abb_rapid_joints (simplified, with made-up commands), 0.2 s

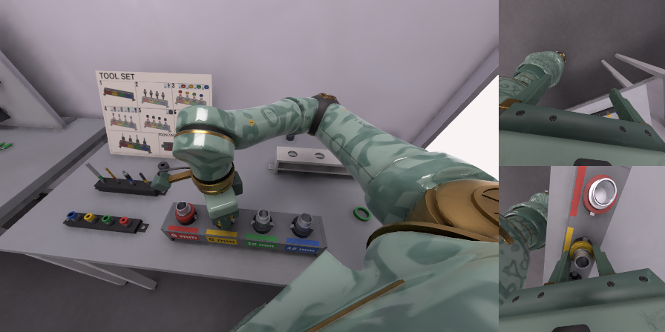R joints 91 32 -76 133 -136 128 -23, 344 -99 967, 1 0 -100, 98 -22 1, 41. L joints 154 88 -108 126 -139 163 -109, 312 401 1113, 0 1 -100, 98 19 0, 110. Torso joints 274. Base. Head -34 46. Camera 159 -45 1311, 58 -39 -72, -56 -83 0
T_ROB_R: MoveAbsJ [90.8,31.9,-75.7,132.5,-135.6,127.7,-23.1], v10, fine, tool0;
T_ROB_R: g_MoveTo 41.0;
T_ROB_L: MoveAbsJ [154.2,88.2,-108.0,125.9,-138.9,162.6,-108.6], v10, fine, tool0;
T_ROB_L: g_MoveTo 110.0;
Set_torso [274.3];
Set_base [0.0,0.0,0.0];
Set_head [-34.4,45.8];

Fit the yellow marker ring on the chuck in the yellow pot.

T_ROB_R: MoveAbsJ [90.6,31.9,-75.9,132.5,-135.8,127.5,-23.1], v10, fine, tool0;
T_ROB_R: g_MoveTo 62.0;
